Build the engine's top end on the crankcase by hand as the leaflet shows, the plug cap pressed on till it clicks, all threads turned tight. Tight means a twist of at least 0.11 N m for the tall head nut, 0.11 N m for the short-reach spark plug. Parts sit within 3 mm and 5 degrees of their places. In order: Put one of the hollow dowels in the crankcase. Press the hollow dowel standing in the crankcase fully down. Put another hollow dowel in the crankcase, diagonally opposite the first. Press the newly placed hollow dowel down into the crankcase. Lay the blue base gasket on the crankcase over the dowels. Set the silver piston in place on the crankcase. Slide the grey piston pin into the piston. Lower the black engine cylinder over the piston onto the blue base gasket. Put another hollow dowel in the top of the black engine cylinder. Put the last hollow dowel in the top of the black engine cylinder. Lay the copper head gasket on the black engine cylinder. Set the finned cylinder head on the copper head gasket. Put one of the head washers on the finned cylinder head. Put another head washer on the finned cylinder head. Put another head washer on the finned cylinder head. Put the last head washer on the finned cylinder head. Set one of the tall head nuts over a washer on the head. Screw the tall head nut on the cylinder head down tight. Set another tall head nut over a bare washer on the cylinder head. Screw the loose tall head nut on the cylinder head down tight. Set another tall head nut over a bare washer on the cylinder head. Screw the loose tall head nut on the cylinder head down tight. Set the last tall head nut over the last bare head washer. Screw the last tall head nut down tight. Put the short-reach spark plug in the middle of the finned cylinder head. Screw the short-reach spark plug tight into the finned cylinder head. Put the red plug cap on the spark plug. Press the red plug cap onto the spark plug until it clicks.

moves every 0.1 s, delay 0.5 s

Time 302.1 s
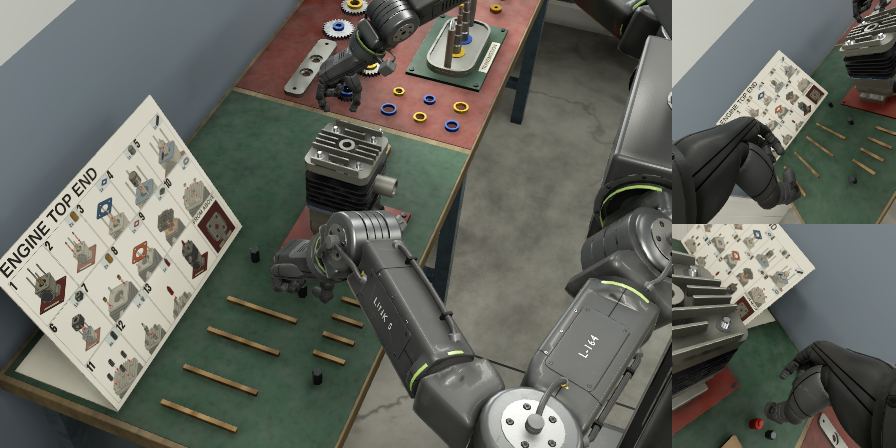C547 R506740547506600499400506507021t513516605i513562606m506536562r492534555l482533550e595674571 L495718423500600500579500439011t514477591i514444592m505464562r492466555l482467550e548675342

R505536528
R503529517
R502518507
hold
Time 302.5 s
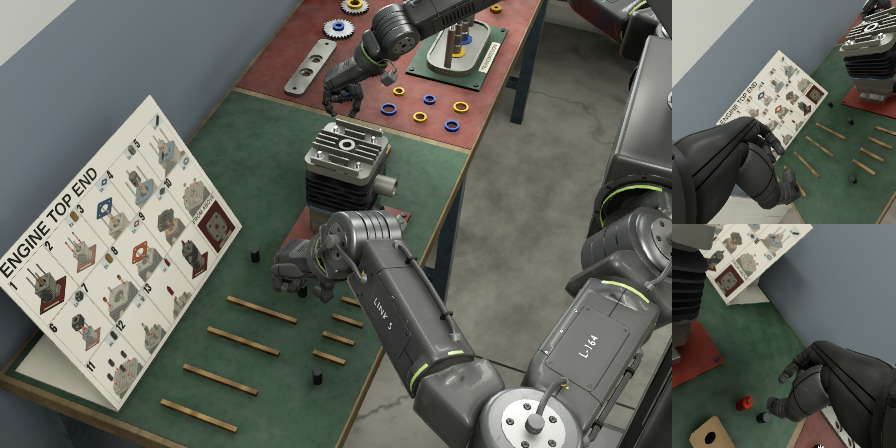C547 R507756562503600499400503509011t513522604i513555605m506536562r492534555l482533550e598683572 L495718423500600500579500439011t514477591i514444592m505464562r492466555l482467550e548675342

hold
hold
hold
hold
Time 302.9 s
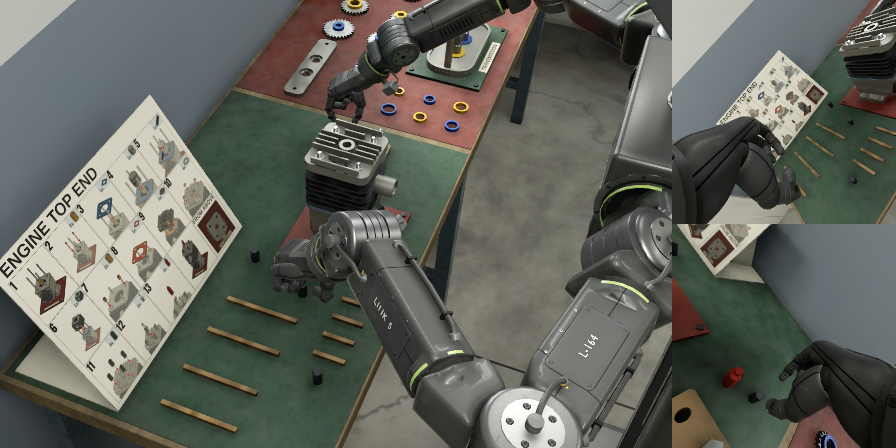C547 R509769573501600500401501510015t513519605i513559606m506536562r492534555l482533550e598690572 L495718424500600500579500439011t514477591i514444592m505464562r492466555l482467550e548675342

hold
hold
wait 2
R500507495500501501500
R499516492500502501500
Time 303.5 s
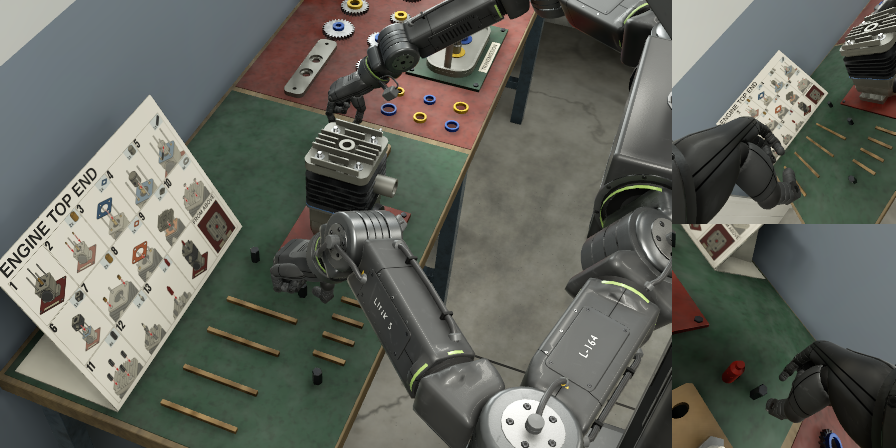C547 R509771573501600500401501510016t513519605i513559606m506536562r492534555l482533550e597691571 L495718423500600500579500439011t514477591i514444592m505464562r492466555l482467550e548675342

R500521492
R500521495
R501514497
R501508499
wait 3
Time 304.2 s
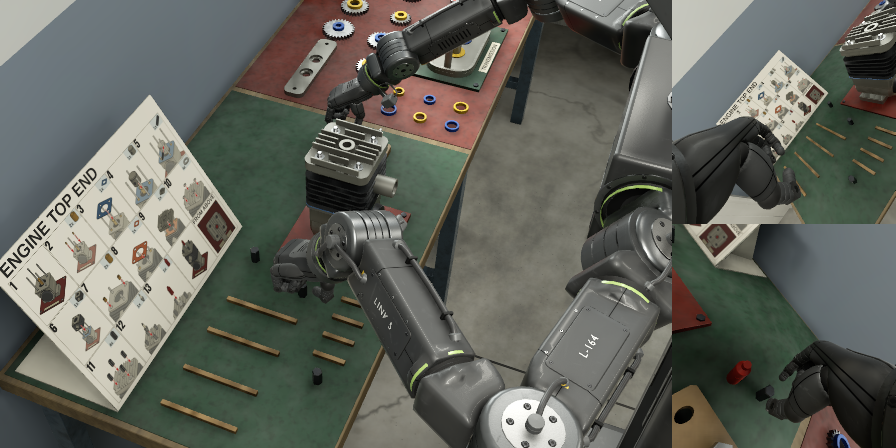C547 R508775572500600500401500512016t513519605i513559606m506536562r492534555l482533550e596693570 L495718423500600500579500439011t514477591i514444592m505464562r492466555l482467550e548675342

hold
hold
Rt500505500i500495500
hold
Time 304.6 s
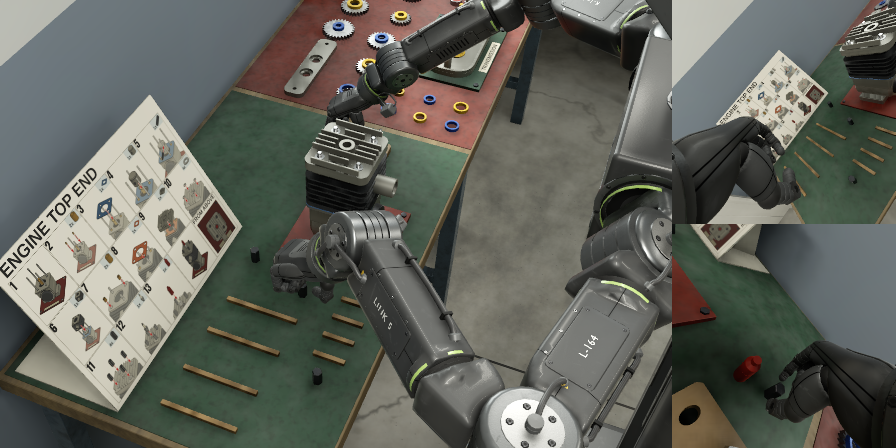C547 R508779571500600500401500512016t513519605i513559606m506536562r492534555l482533550e595696569 L495718423500600500579500439011t514477591i514444592m505464562r492466555l482467550e548675342

Rt500505500i500494500
Rt500504500i500494500
Rt500505500i500494500
Ri500494500
Rt499501499i500497499
Rt500506498i501493497
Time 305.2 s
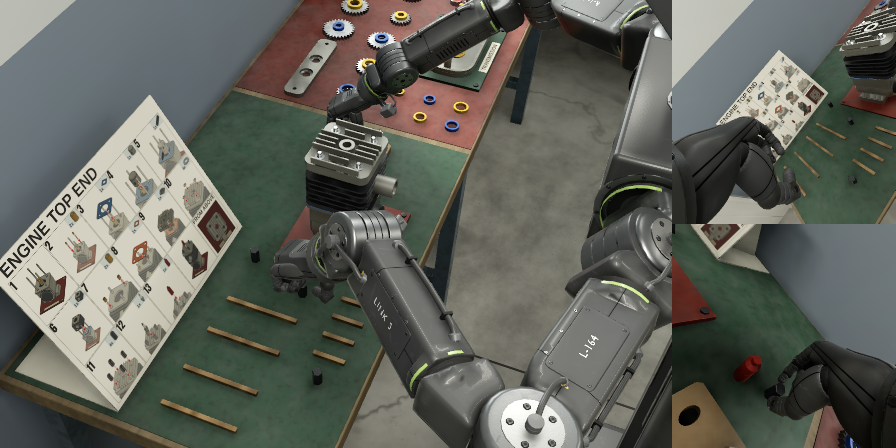C547 R508779571500600500401500512009t513523605i513555606m506536562r492534555l482533550e595696569 L495718423500600500579500439011t514477591i514444592m505464562r492466555l482467550e548675342

Rt501511497i502490496m500500498r500500498l500500498
Rt502512496i502490496m500500497l501500498
Rr500500498
Rt501511497m500500497r500500498l501500498
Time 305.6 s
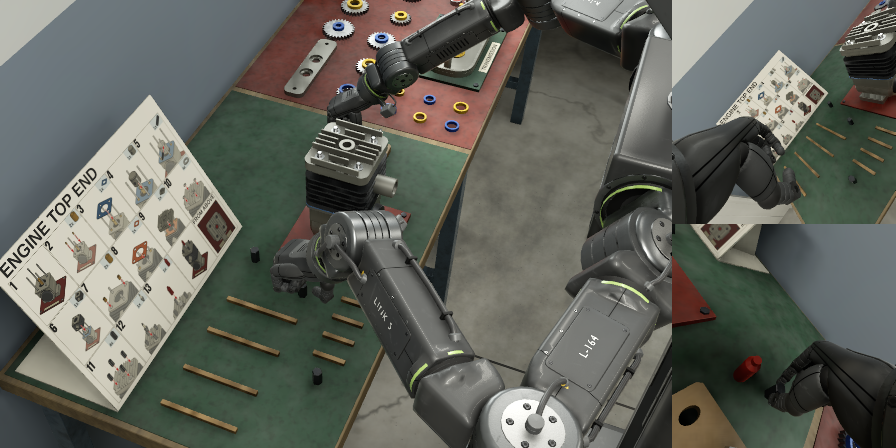C547 R508779571500600500401500512004t513526605i513550606m506536562r492534555l482533550e595696569 L495718423500600500579500439011t514477591i514444592m505464562r492466555l482467550e548675342

Rr500500498
Rm500500497r500500498l500500498
hold
Rm500500497r500500498l500500498
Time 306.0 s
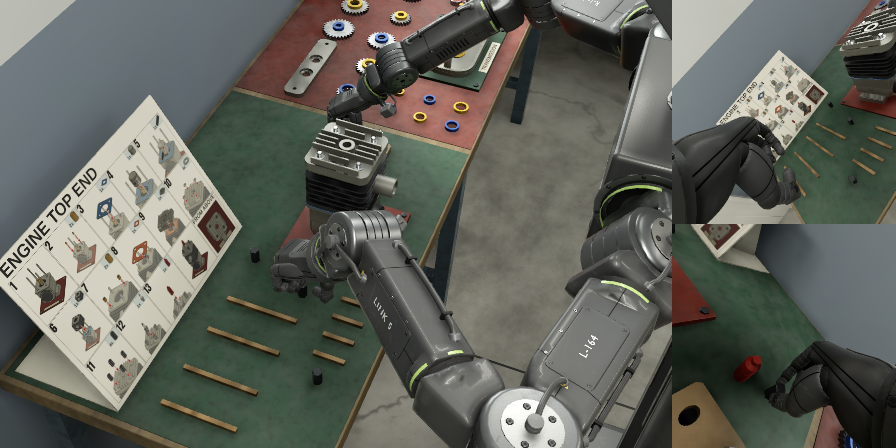C547 R508779571500600500401500512003t513527604i514549605m506536560r492534553l482533548e595696569 L495718423500600500579500439011t514477591i514444592m505464562r492466555l482467550e548675342

hold
hold
Ri501490497m500501498r500501498l500501499
R501499499
hold
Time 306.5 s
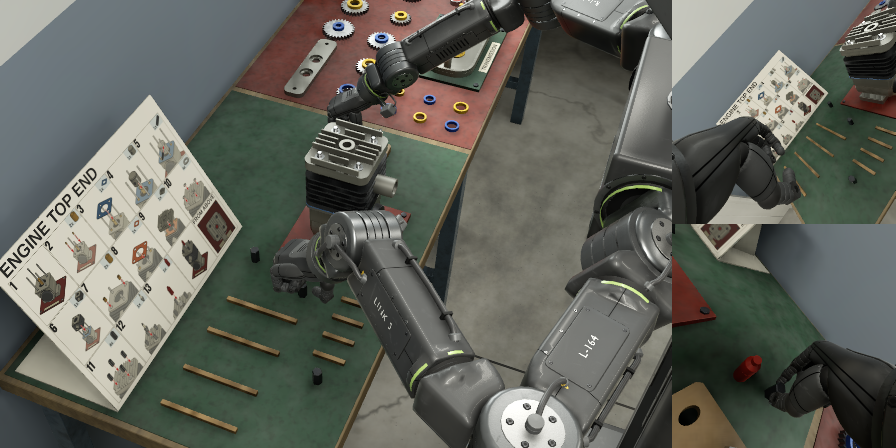C547 R508779571500600500401500512003t513527604i514549605m506537556r492534550l482533545e595696569 L495718423500600500579500439011t514477591i514444592m505464562r492466555l482467550e548675342

hold
R501488498
R501478497500498500500t502510497r499501499l500501499e502486504
R501470492500493500500
R500468486500486500500
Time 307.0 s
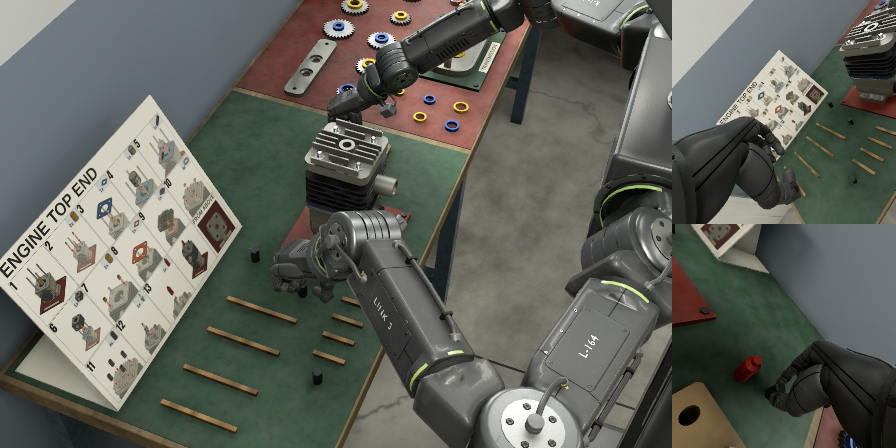C547 R508779571500600500401500512003t513527604i513549605m506537553r492534548l482534544e595696569 L495718423500600500579500439011t514477591i514444592m505464562r492466555l482467550e548675342

R499467480499481500500
R498465477499477500500
R498464476499476500500
R498463475500475500500
